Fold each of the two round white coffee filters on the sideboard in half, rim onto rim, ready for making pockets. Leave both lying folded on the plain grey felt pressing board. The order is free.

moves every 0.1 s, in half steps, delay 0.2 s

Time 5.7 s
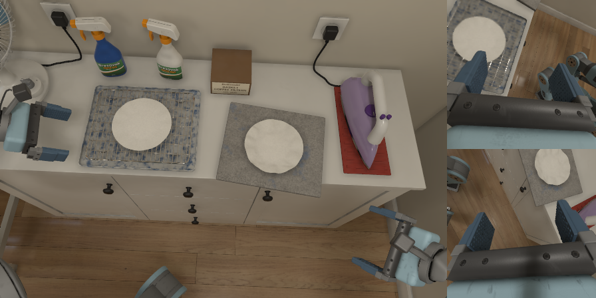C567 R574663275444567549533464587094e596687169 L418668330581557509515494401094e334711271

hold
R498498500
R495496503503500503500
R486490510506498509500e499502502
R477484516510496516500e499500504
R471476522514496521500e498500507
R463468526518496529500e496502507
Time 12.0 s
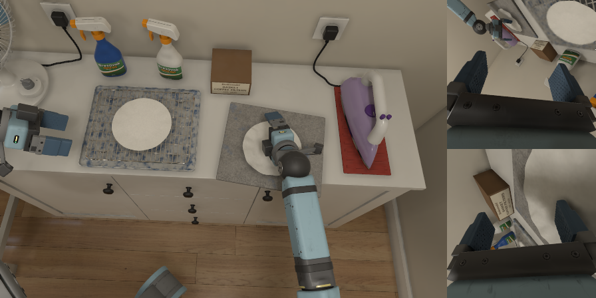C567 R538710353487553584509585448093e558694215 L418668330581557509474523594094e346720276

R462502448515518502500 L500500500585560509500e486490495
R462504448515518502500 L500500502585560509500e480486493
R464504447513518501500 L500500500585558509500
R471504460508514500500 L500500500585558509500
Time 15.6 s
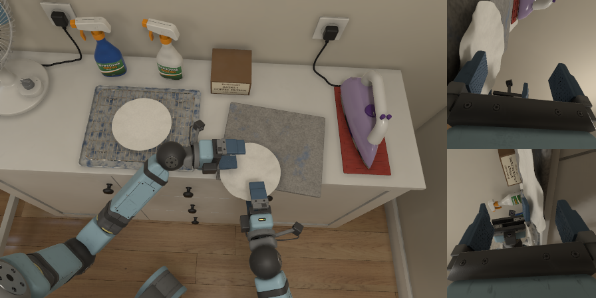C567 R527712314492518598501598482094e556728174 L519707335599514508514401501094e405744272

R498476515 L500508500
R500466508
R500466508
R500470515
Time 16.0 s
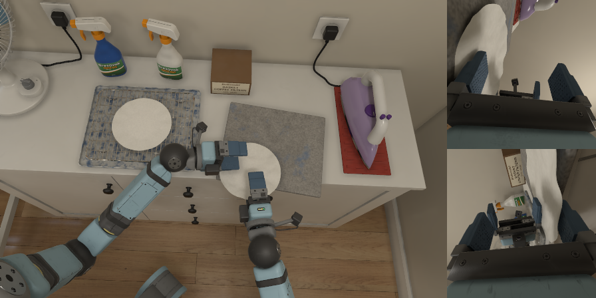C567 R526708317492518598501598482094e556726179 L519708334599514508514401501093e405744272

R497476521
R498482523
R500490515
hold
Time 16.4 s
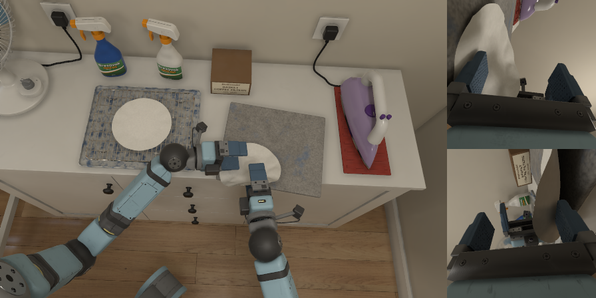C567 R526702322492518598501598482094e557723184 L519708334599514508514401501093e405744272

hold
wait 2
R498500517
R496500534496500499500
R494502541491500498500
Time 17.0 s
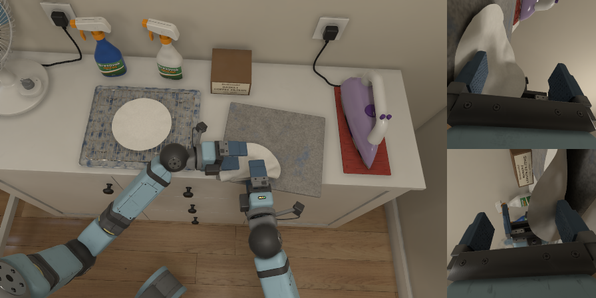C567 R526702323492518598501598483094e557722186 L519708334599514508514401501093e405744272

R493504539487500499500e496476540
R493504539488500501500
R493506539490500501500 L498504500
R496506534494500500500 L492500500
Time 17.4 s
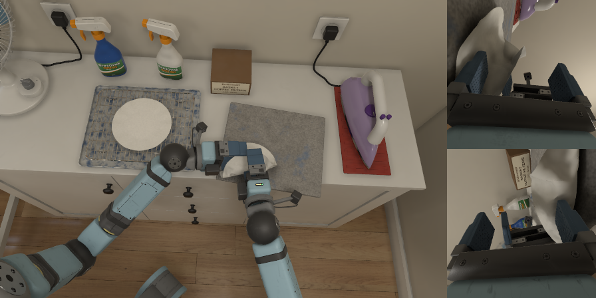C567 R525702331492524597502597476094e556717195 L519708334599514508514401501093e405744272

R499506527496500499500 L479496499
R497504521496500499500 L448494497
R497506521494500500500 L418494494e431498482
R496508524491500498500 L403492492e421494475
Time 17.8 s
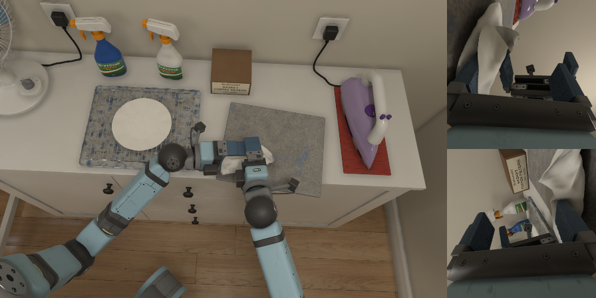C567 R524703338492529595502596471094e555713201 L516707334599514508514401501094e399743271

R497512528489500499500 L404486489e418490478
R497514528485500500500 L413468483500500506500e426484494
R497518528483500498500 L426450476498500517500e439480513
R498520523483500498500 L441438470496500526500e452474537
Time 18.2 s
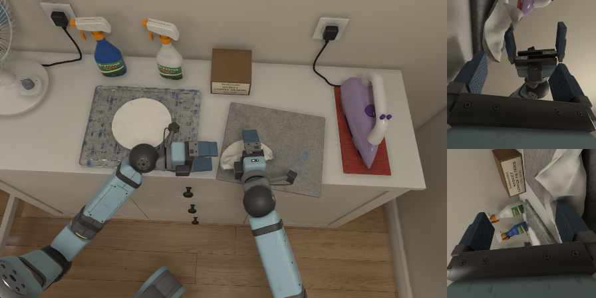C567 R523705343492536593503593464094e554708207 L495704332599515508515401501094e382741267

R497518519485500500500 L453440469497500530500e463472555
R499514513491500498500 L474464480499500521500e480482542
R500514506496500499500 L492488494e494494518
Le501498504
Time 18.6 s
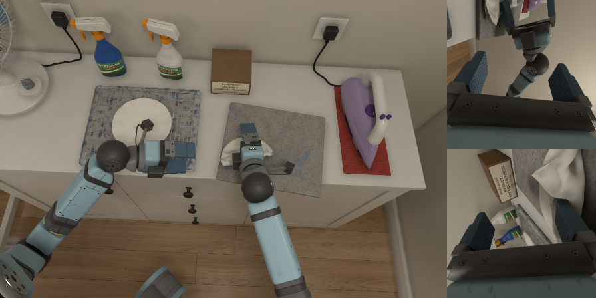C567 R522708348493547588504588453093e553703212 L483692326594533508533406502094e374736275

R502508501
R502506501500500500500
hold
hold
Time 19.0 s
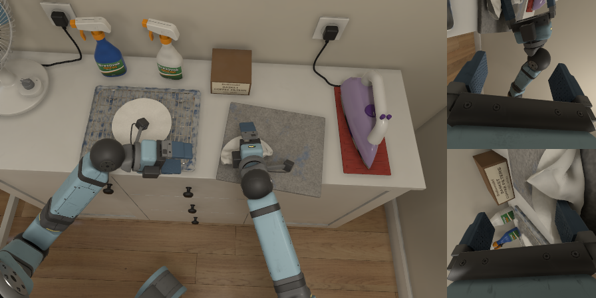C567 R522709348493549587504587452093e553702213 L482691325594534508534406503094e374736276

hold
R502504493
R502504485
R501504481
R501504481
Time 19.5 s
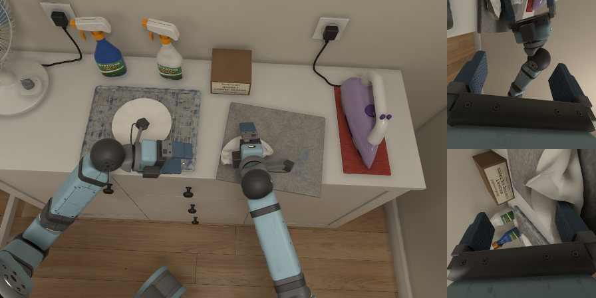C567 R522709347493548587504587452093e553703212 L482691325594534508534406503094e374736276

R501504487
hold
hold
hold
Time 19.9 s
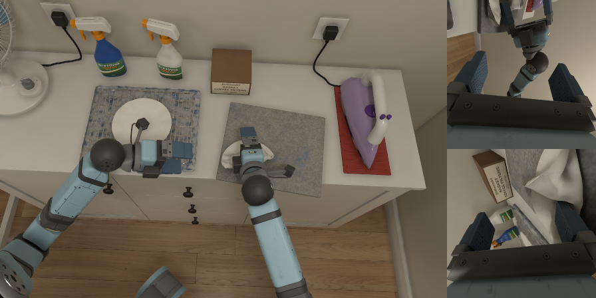C567 R522709344493548587504588452093e555704210 L482691325594534508534406503094e374736276

L518512520500502498500
L538524542500502494500
L552534557500500492500e547512513
L557538560499498490500e555512513
L548532552502500491500e545508513
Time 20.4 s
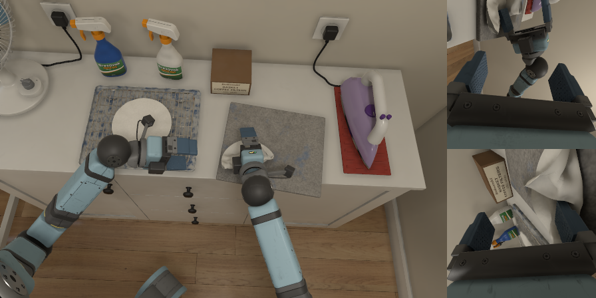C567 R522709344493548587504588452093e555704210 L490696333595530507530405503094e380737279

L534522537501500496500
L517510518
hold
hold
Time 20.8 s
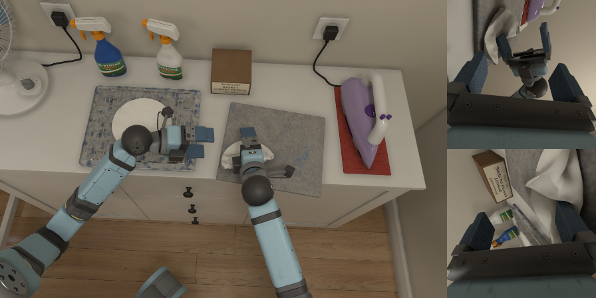C567 R522709344493548587504587452093e555704210 L497701341596526507526404502094e387738281

R500502494515500500500
R502498485532500502500 L500502500
R504498483536500503500 L500502500501500498500
R504500483536500503500
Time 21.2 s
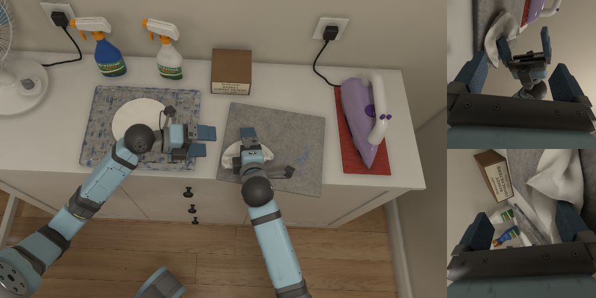C567 R522708343492538592503592462093e554709206 L497701341596527508526404502094e387738281

R502502483536500503500 L500500502500500500500
R502504485533500502500
R503504489521502501500
R502504493511502501500
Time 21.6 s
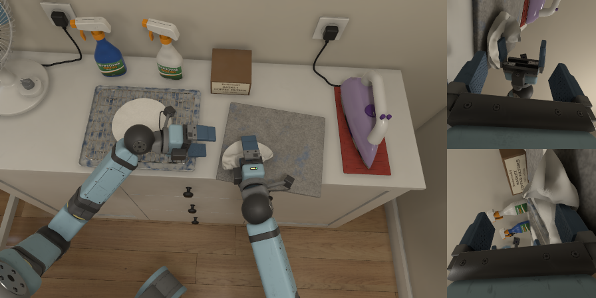C567 R522708340492516598501599484093e548719198 L497701341596526508526403502094e387738281

R501494498502500500500
R502480500496500499500
R510460491491500498500
R517446477485500500500
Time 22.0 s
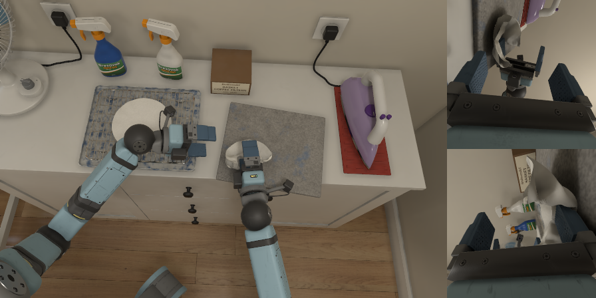C567 R523706339492511599501599489094e548720197 L497701342596526508526403502094e387738281

R533452460481500499500
R544470447481500499500e571470469
R556486438483500498500e569476455
R560494435483500498500e570478449
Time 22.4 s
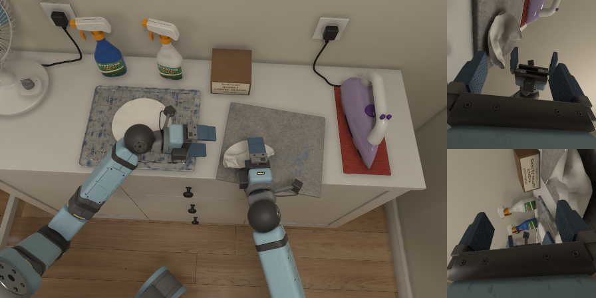C567 R528697332493522597502598478094e562713194 L497701342596526508526403502094e387738281

R548496446487498499500e555480457
R532498463492498500500
R518500481496500499500
hold
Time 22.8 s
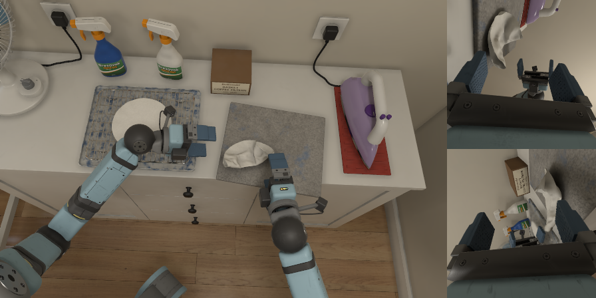C567 R540695319492533594503594467094e573709185 L497701342596526508526403502094e387738281

hold
hold
R482494525506500500500 L514488490499500496500
R463490551513500501500 L528474478499500490500
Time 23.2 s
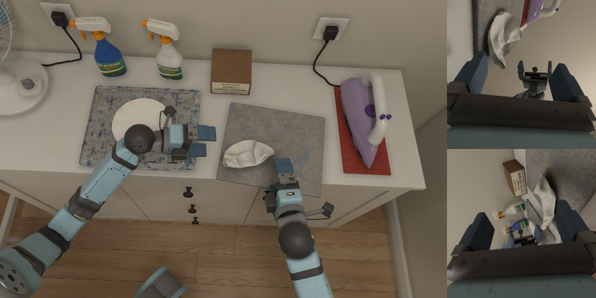C567 R540695319493533594503594467094e574709184 L498701341596526508525403502094e387738281

R450490571519500501500 L541472473501500487500e542514485
R447490582523500502500 L552474468502500485500e551516481
R451500589523500502500 L560482468502500485500e554516478
R460512585521500503500 L559496471501500487500
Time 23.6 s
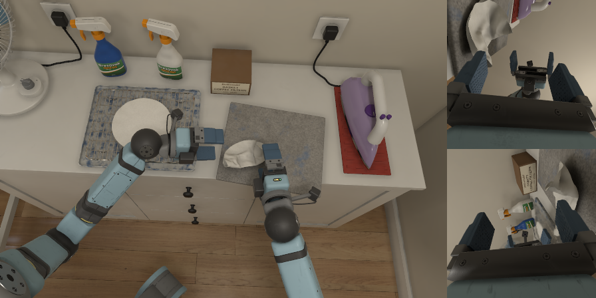C567 R531693333492521597502598479094e562712196 L506695336598517508517401501094e395741278

R478526551515500500500 L539516482500500492500
R496538516 L515534494
R504540501 L501540498
R506538499 L496540499e486504479
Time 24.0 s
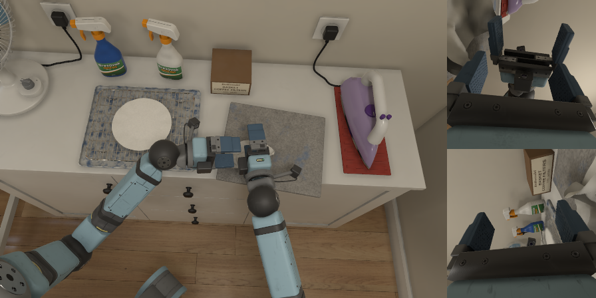C567 R525699345492510599501599490094e551714203 L515699332599510508510401501094e401743274

R510534499 L494536500
R515528500 L496530501
R515522502 L496526501
R516514504 L498520500
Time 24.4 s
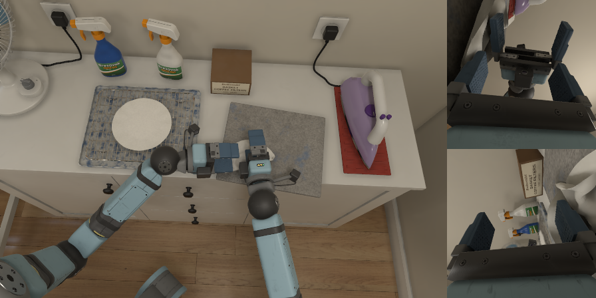C567 R527705344492510599501599490094e550715201 L514705331599510508510401501093e398743271

R524512506 L500514502
R531510507 L500510502
R534508506
R538506505
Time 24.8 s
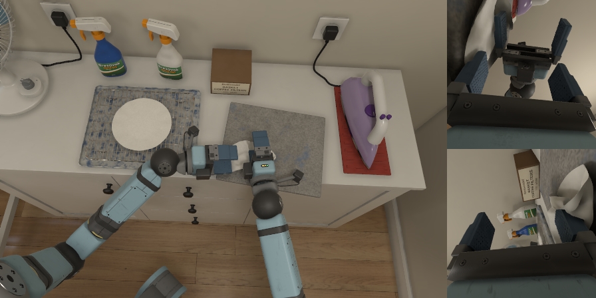C567 R531706345491510599500599490093e552714202 L514707331599510508510400500093e397743270

R540506502500502498500
R537506501
R533504500
R527504501
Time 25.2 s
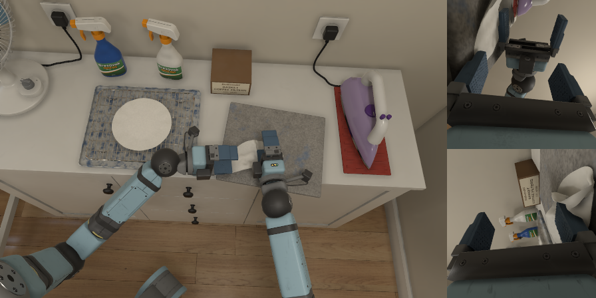C567 R538707346492510599500599490093e556711201 L514708331599510508510400501093e397743270

R517506502
R509506502
R504506501
R504504499
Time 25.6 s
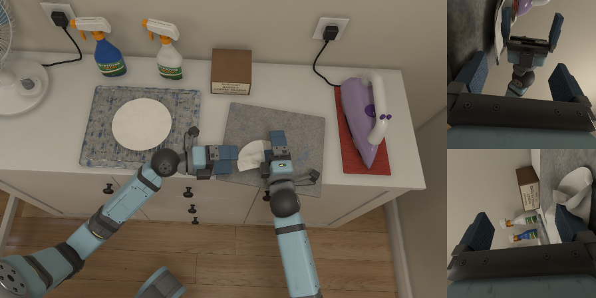C567 R541707346492510599500599490093e559709201 L514708331599510508510400501093e397743270

R504492499
R505478497
R506456476494500500500
R510444450485500498500
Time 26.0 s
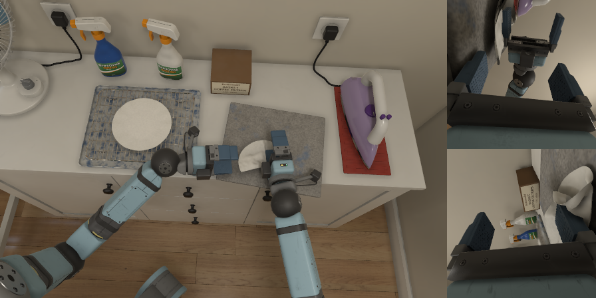C567 R542704345492511599501599489094e561708201 L514708331599510508510401501093e397743270

R513458422479498497500e571476449
R512480408477498498500e567484437
R508494419479500499500
R506500443485500500500
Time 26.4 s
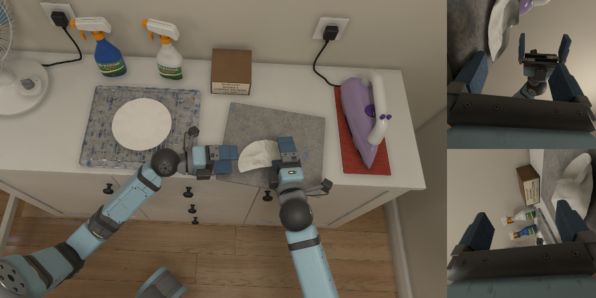C567 R545696330492524597502597476094e574704190 L514708331599510508510401501093e397743270

R501502471
hold
R500502500
hold
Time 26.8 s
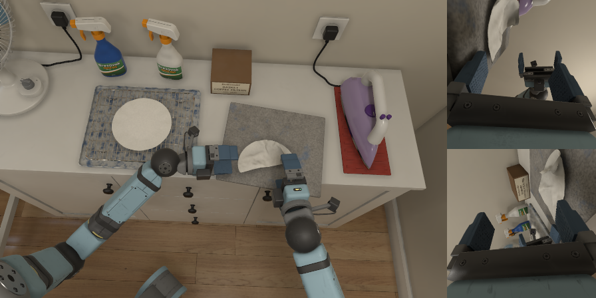C567 R545696322493530595502595470094e579703185 L514708331599510508510401501093e397743270

R501500504 L500500500
R499500521506500500500 L503490503499500504500
R498498542515500500500 L514478507498500509500
R496502565517500502500 L543472516500500515500e554492542
R496508580517500502500 L570476525499500521500e580488556
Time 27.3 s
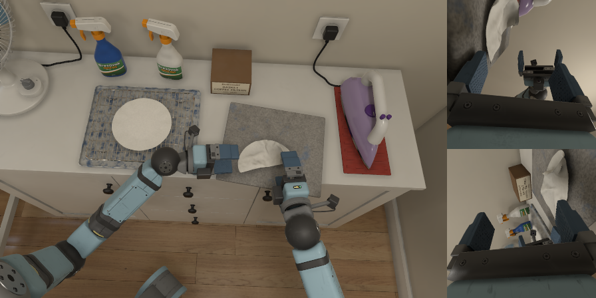C567 R545696328492524597502597476094e576704188 L516705333599515508515401501094e399743273

R497516583517500502500 L579496527499500521500e580484554
R498524573515500500500 L570518523498500517500e564484539
R497530546511500501500 L545526513499500513500e538490519
R499534519506502500500 L520526505500500508500
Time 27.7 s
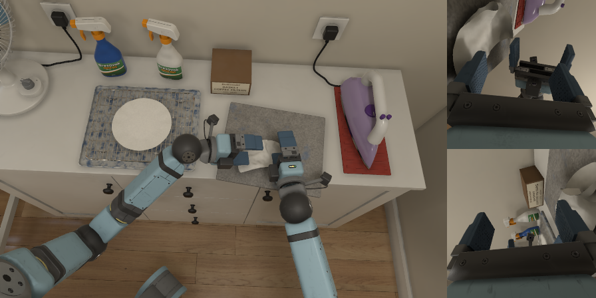C567 R544699344492513599501599487094e566704200 L531704338596528508527404502094e415740283

R501530504 L506520500
R502524501 L500512500
R507518502 L500508500
R513514501
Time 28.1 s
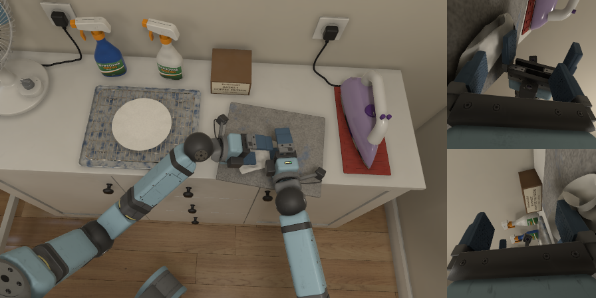C567 R544705346492510599501599490093e562707202 L534708338595531508531405502093e417739284

R519510503 L500506500
R528506503
R533506502500500500500
R536504503
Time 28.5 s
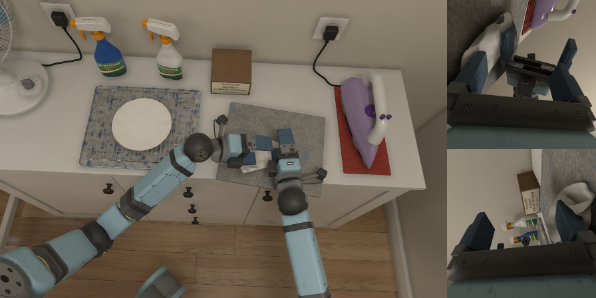C567 R547707347492511599501599489094e563705202 L534708338595531508530405502093e417740284

R538504503
R538502503
R535504501
R529504501
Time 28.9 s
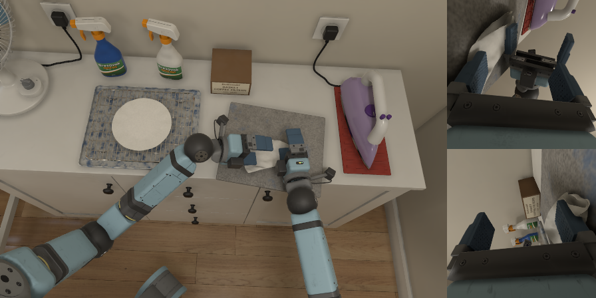C567 R554707347492510599500599490094e568701202 L534708338595530508530405502093e417740284

R523504500
R515506500
R509506502
R509504502
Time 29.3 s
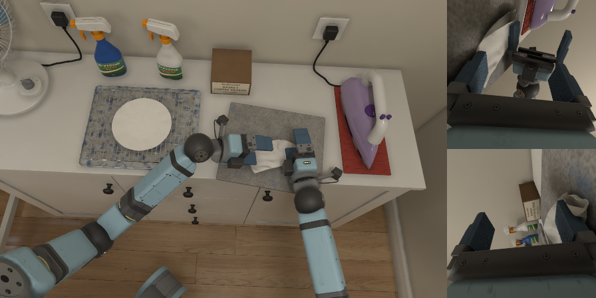C567 R557707348492510599500599490093e570699202 L534708338595530508530405502093e417740284

R508492500
R509478496
R509462477493500498500
R504454451484500496500
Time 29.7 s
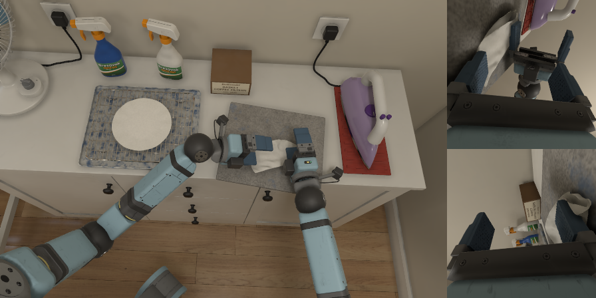C567 R558704347492511599500599489094e571698202 L534708338595530508530405502093e417740284

R501462430481498497500
R497478422477498498500e559474441
R497490433479500497500e543482452
R498496451485500498500e530486465
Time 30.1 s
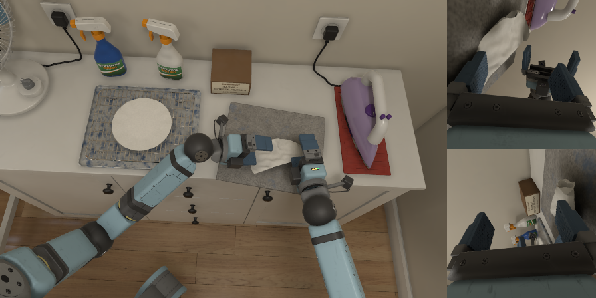C567 R558697333492525597502597476094e583692191 L534708338595530508530405502093e417740284

R498500476e516490483
hold
hold
R500500500
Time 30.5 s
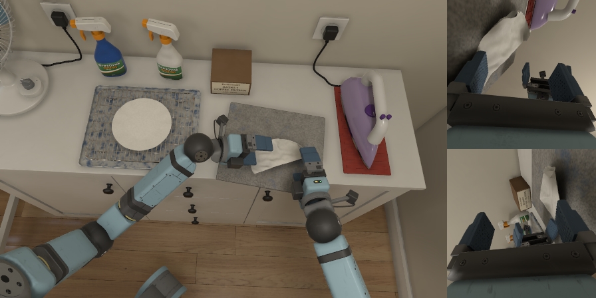C567 R557697327493531595503595469094e587690186 L534708338595530508530405502093e417740284

hold
hold
L484490500
L467474498
L450464498500500502500
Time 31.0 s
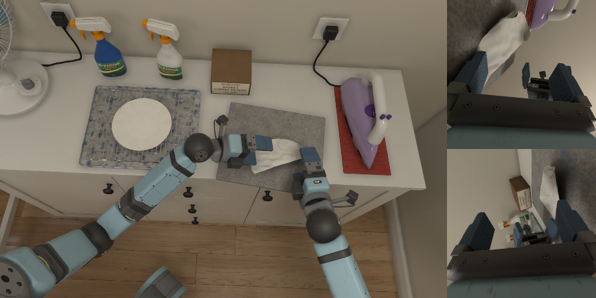C567 R558697327493531595503595469094e587690186 L532707338595531508531405502094e416740284

L437462497499500502500e462498506
L427466498499500502500e453498504
L425472499501500504500e445496504
L438480499e455496503
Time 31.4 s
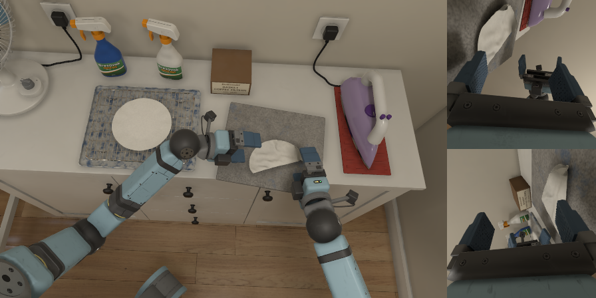C567 R558697327493531595503595469094e587690186 L521700338594532508532405503094e407739285

L458488498499500502500
L479494499
hold
hold
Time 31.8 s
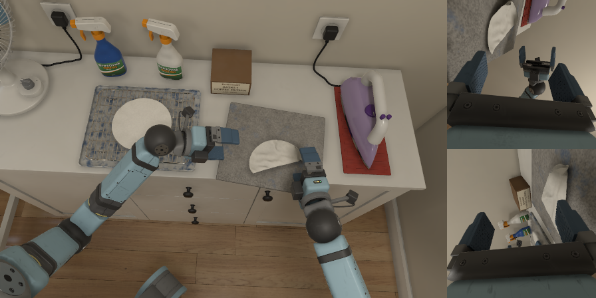C567 R558697327493531595503595469094e587690186 L509696337594534508534406503094e400739286

hold
Re509484502
Re522454505 L500500500
Re529434507
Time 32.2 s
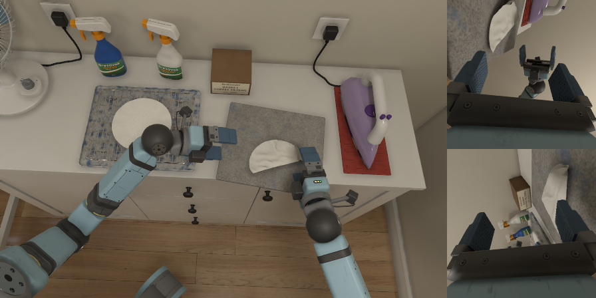C567 R557697327493531595502595469094e588689187 L509696337594534508534406503094e400739286

R500500500e527430510
Re521434511
Re518434512
Re514436513
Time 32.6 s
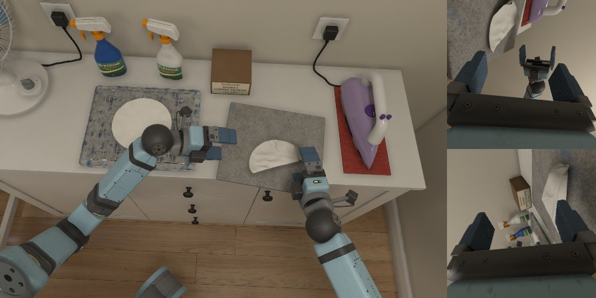C567 R557697327493531595503595469094e593675188 L509696337594534508534406503094e400738286

Re510440514
R500500506e503452518 L496500501
R500506541513498501500e478520528 L473496507500500502500
R500512581526498504500 L446492514500500506500
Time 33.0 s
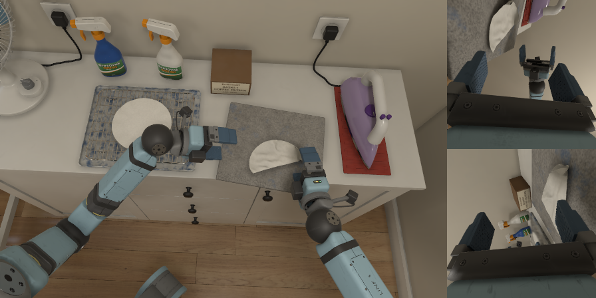C567 R557696329492529595503596471094e595663191 L508696338594534508534406503094e399739286

R503526598528500503500 L421490522500500508500e439484513
R507534593523502502500 L403486525499500511500e429478512
R511538557513502501500 L397484524499500511500e424476511
R516536521 L399486524499500511500e427474506
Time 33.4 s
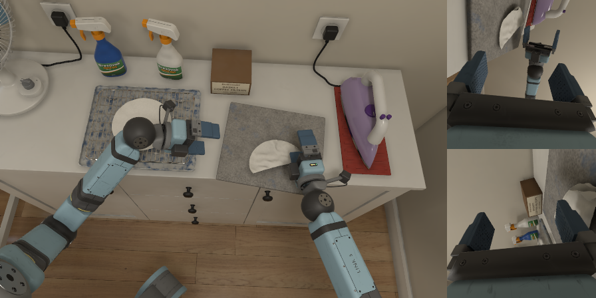C567 R558701347491513599501599487094e579684203 L492694342591540508540408504094e387735288

R517528504502502500500 L409490523499496511500e437480498
R515522500 L421492520498488509500e449486488
R511516501 L435500519498478507500e462498475
L446504516497468505500
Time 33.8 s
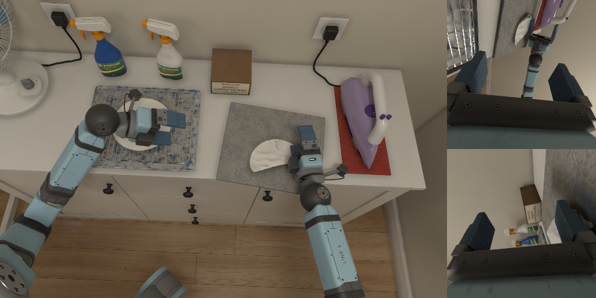C567 R561707349492510599501599490093e574691204 L472691346588547511546412506094e373731288

R509506510500508500500 L454506514499464502500
R514502521500514500500 L458506513499464502500
R514502531500520500500 L458506513497464503500e499514463
R517502535502526500500 L455506511497464503500e503514464
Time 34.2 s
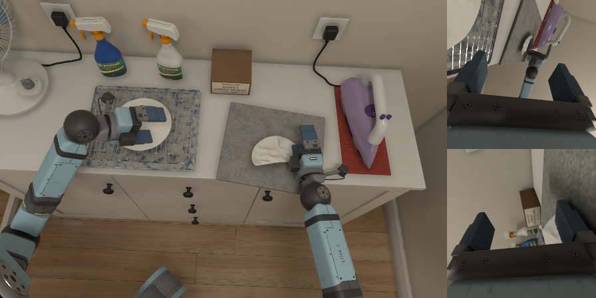C567 R562707352497511599500599489094e571691206 L460692350581549532545413520094e368732280

R516502537502530500500 L455506511499464502500e503512464
R516502537500530500500e428518541 L455508511497464505500e506512467
R515502535500530500500e427508544 L455506511497464505500
R515502533500530500500 L455506510497464503500
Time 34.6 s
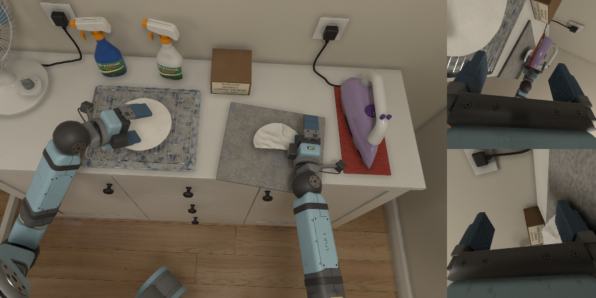C567 R566707360517511598499599490094e558696214 L450693352568552552540415533094e369735272

R509502527500524502500 L455506509499464502500
R504502517500516502500 L455508509499464502500
R504492509 L455506510497464503500
R502480501498502500500 L454504508497464505500e523514484
